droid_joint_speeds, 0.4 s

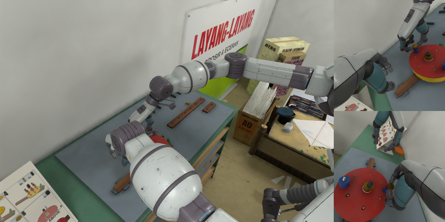R joints 111 13 -89 71 82 -51 4, 849 186 951, -1 1 -100, 57 82 0, 11, tips 24 35 133, 27 78 134, 8 56 87. L joints 107 61 -78 88 85 -57 0, 833 373 1002, -1 0 -100, -89 45 1, 34, tips 21 -31 153, 34 -85 154, 9 -86 154. Torso joints 442. Base. Camera 499 808 1677, 27 -73 -63, -92 -39 7

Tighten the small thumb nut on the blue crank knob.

[0.00, 0.00, 0.00, 0.00, 0.00, 0.00, 0.00, 0.92, -0.038, 0.010, 0.000, 0.038, -0.014, 0.000, 0.000, 0.000, 0.000, 0.00, 0.00, 0.00, 0.00, 0.00, 0.00, 0.00, 0.72, 0.000, 0.000, 0.000, 0.000, 0.000, 0.000, 0.000, 0.000, 0.000, 0.000, 0.000, 0.000, 0.000]
